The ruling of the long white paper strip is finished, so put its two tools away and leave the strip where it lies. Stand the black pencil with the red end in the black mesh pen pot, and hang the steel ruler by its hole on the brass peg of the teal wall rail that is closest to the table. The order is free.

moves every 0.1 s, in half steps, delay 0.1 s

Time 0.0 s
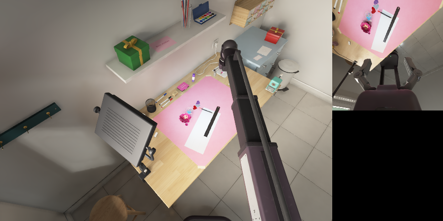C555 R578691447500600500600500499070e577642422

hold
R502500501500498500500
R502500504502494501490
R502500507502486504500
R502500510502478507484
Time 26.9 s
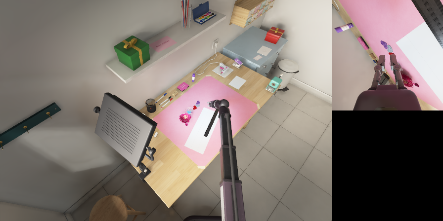C555 R581791469467574559516566427011e591755416

R579494497514506483503
R557496497510504488500
R535498498505502491500
R517498498501502496495
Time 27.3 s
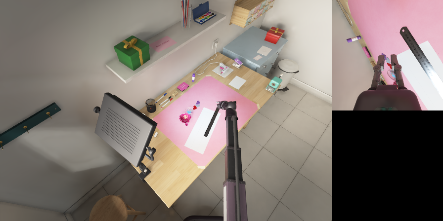C555 R596790468477571566521570432014e601755412

hold
R500500500500500500500
hold
hold
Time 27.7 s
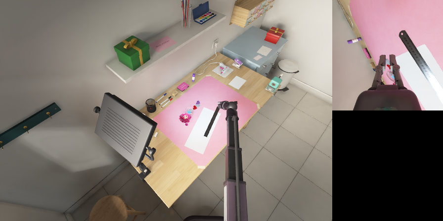C555 R597790468478571566522570432008e603755411

hold
R500504500
R500518500e498518499
R499534502e497534500
R499548502e498542503
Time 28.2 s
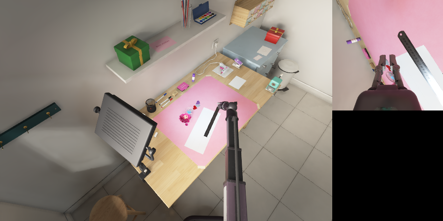C555 R597792468478571566522570432008e603757411

R500556500e498546503
R501556498e499546502
R500550500e500544500
R500540500e501544496
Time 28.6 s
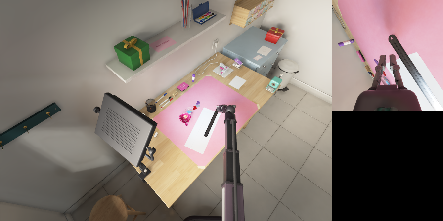C555 R597803468479573565522569431008e603767412

R500524500e501528496
hold
hold
hold
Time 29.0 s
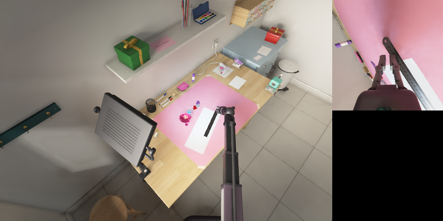C555 R597808468478571567522570432008e603773411

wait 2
R500502500
R500504500
R500506500
R500506500
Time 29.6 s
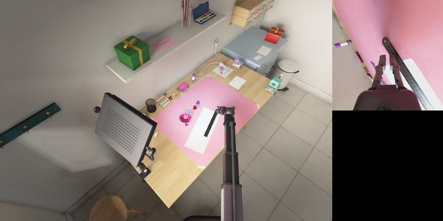C555 R597808468478571566522570432008e603773411

R500508500
R500500500e500498500
hold
hold
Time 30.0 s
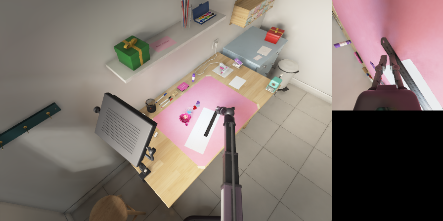C555 R597809468478571566522570432008e603774411

hold
hold
R502500504
R504500508498500499500
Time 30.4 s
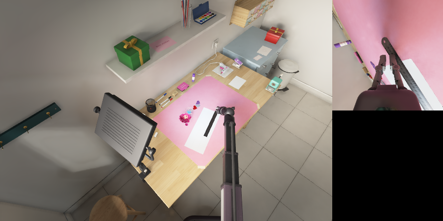C555 R597808468478571566522570432008e603774411

R509502517
R513502528
R518502538
R520502542
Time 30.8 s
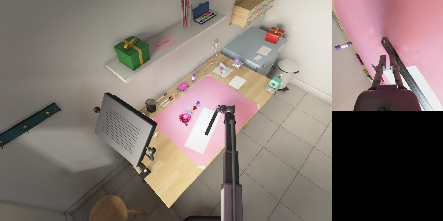C555 R599809472479572566522569431008e604773415

R522500543
R522500543
R522500543
R520500542
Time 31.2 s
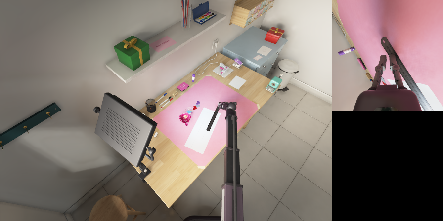C555 R604809481479572566522569431008e608774424

R522500540
R523500542
R522500543
R520500542
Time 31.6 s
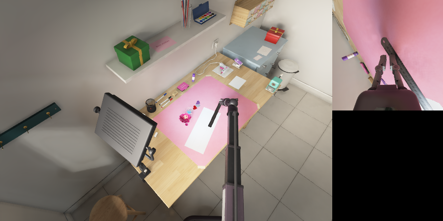C555 R608809489479572566522569431008e613774433

R520500539
R520500539
R519500541
R519500541
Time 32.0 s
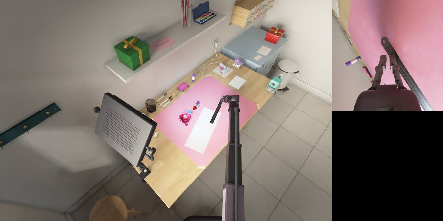C555 R613809498479572566522569431008e617774441

R520500542
R522500540
R523500542
R523500542
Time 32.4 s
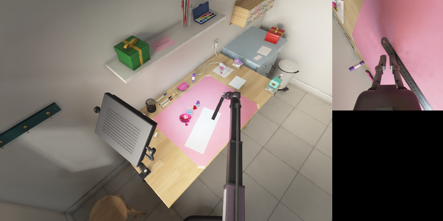C555 R617809507479572566522569431008e621774450

R520500542
R520500542
R522500540
R521500537
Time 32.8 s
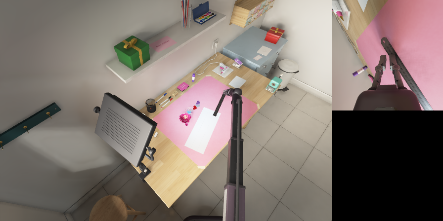C555 R621809515479572566522569431008e625774459

R515500530
R508500519
R502500510
hold
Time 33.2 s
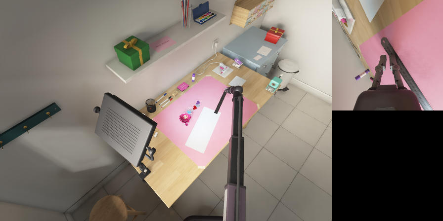C555 R625809521479572566522569431008e628774465

hold
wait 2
R503500505
R508500509
R518502512498504499500
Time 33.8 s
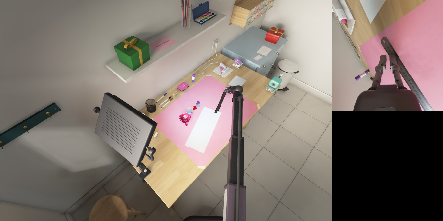C555 R625809521479572566522569431008e629774466

R528502513498508499500
R540500504500514500500
R547500492500520500500
R552500477500526500500
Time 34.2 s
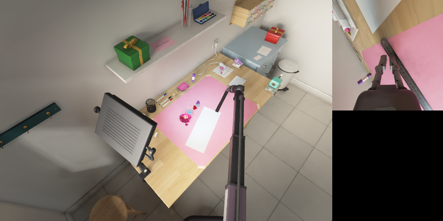C555 R630809523483572567518569430007e632774467

R552500467500528500500
R555500457500530500500
R556500453500532500500
R552500452500532500500
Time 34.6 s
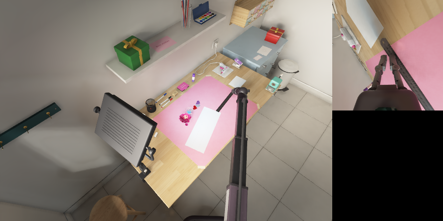C555 R642809517496572569504569428007e636774460

R545500457501528498500
R535500469500522497500
R523500480500514500500
R512500492500506500500
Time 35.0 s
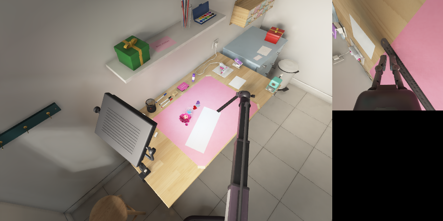C555 R651809508511572569489569429008e638774451

hold
hold
hold
R507502495500506500500
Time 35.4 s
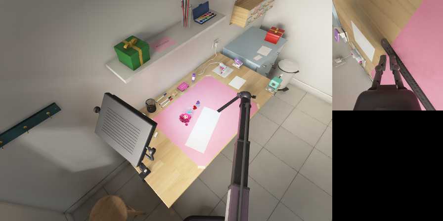C555 R653809507512572568487569429008e639774450

R518502487499512502500
R536500475499518502500
R550500466498524499500
R554500458498528499500
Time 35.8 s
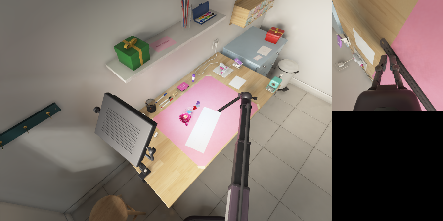C555 R657809504517572567482569430007e640774448

R553500453500530500500
R552500447500530500500
R549500442500532500500
R543500437500534500500
